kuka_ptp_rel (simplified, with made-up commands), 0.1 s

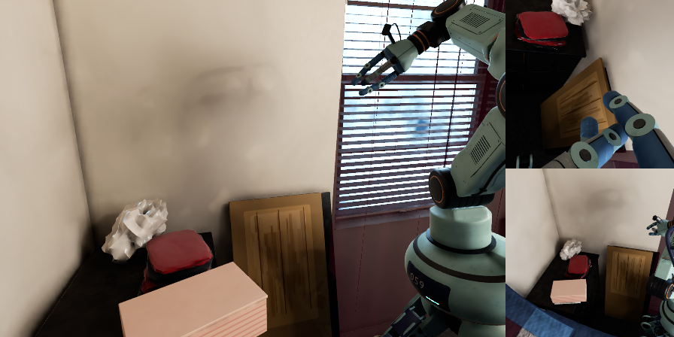R joints 113 -49 115 63 98 29, 200 -139 555, 69 -41 -60, -50 -86 0, 32, tips 0 30 133, 16 14 156, -19 10 156. Torso joints 206. Camera 702 570 492, -22 -95 -22, -97 23 -2

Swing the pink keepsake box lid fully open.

GRIP(10.4)
SET_thumb({thumb_x 0.0, thumb_y -9.3, thumb_z 4.8})
SET_index({index_x 1.3, index_y -0.4, index_z -17.3})
SET_middle({middle_x -0.3, middle_y 0.6, middle_z -17.3})
